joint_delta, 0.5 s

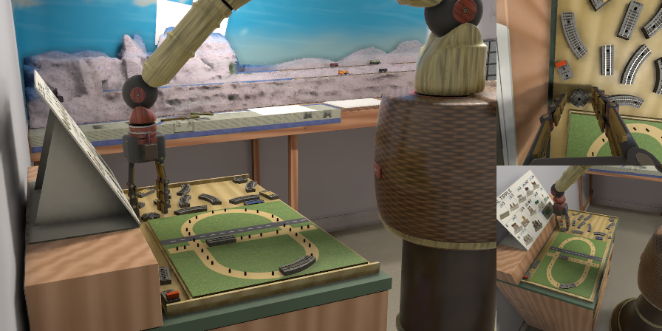R joints -1 58 24 54 0 44 -116, 769 9 40, 0 0 -100, -89 -45 0, 55. Torso joints 410. Base. Camera 595 1295 468, -5 -97 -25, -100 6 -3

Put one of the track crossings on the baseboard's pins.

R500510499494499498498483 B500500500
